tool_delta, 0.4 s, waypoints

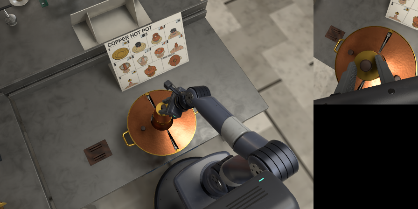R 57 1093 421, -47 87 16, 33 0 95, 38. Base. Camera 2195, 2 93 37, 100 -3 0

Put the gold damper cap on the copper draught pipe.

R510510464500499499505 B500500500
